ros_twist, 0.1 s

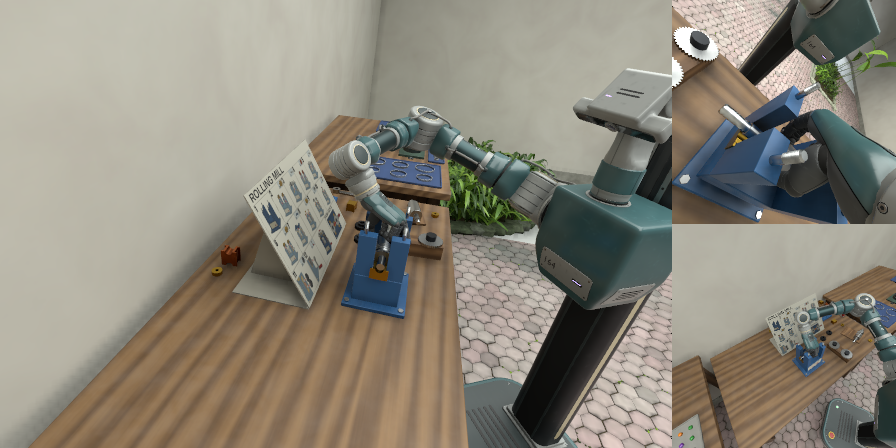R 458 -165 889, 8 15 -99, -88 48 0, 36, tips 16 22 124, 24 72 125, 7 73 125, -10 43 56, -22 42 51. Base. Camera 805 504 1362, -28 -83 -49, -96 27 8

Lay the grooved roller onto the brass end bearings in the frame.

twist: {linear: {x: -0.003, y: -0.008, z: -0.023}, angular: {x: 0.08, y: -0.07, z: 0.00}}
gripper: {position: 0.021}
thumb: {thumb_x: 0.000, thumb_y: 0.000, thumb_z: 0.000}
index: {index_x: 0.000, index_y: 0.000, index_z: 0.000}
middle: {middle_x: 0.000, middle_y: 0.000, middle_z: 0.000}
ring: {ring_x: 0.000, ring_y: 0.000, ring_z: 0.000}
little: {little_x: 0.000, little_y: 0.000, little_z: 0.000}
cmd_vel: {linear: {x: 0.000, y: 0.000}, angular: {z: 0.00}}
